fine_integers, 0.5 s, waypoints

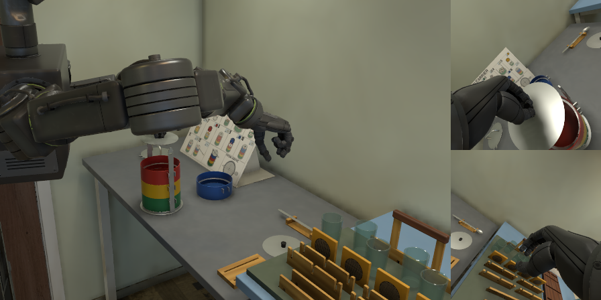R 544 -141 421, 20 4 -98, 96 21 21, 19, tips 13 24 105, 20 55 106, 6 55 106, -8 33 56, -18 33 50. L 374 454 261, 1 0 -100, -96 -29 0, 6, tips 13 -29 104, 17 -47 106, 3 -48 105, -11 -41 102, -23 -43 92. Base. Camera 192 -1036 820, 24 89 -38, 97 -26 2
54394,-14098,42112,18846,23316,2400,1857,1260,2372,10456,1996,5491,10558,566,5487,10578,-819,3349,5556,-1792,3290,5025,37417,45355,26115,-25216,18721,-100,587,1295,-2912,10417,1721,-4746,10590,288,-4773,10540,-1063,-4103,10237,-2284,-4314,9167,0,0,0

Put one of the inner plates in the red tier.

54357,-14132,42124,18849,23320,2405,1822,1275,2399,10457,1993,5513,10561,564,5491,10576,-822,3342,5552,-1775,3299,5028,36954,44934,18722,-25715,19131,138,0,1413,-4599,9801,1659,-3652,10163,357,-4131,10242,-1064,-4100,10238,-2262,-4387,9165,9,-7,3
